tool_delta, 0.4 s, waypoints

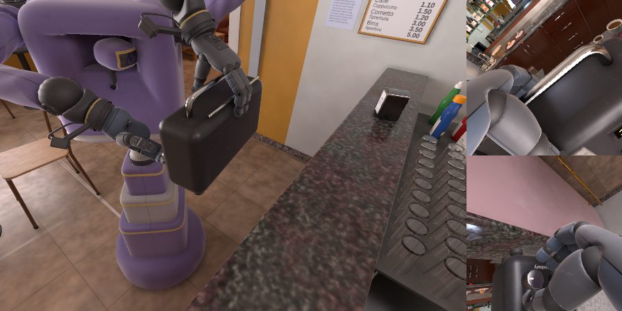R -132 284 366, 86 -1 -50, 33 78 54, 40, tips 17 13 106, 26 68 107, 7 68 107. L -14 195 415, 4 100 -3, -86 5 50, 83, tips 18 15 103, 26 -86 107, 7 -86 107. Camera 472, 4 61 79, 100 -6 0

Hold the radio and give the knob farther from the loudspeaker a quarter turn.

R500499430500500500499t500499500i500501500m500500500 L467463514500500500487t496487503i500529498m500519499
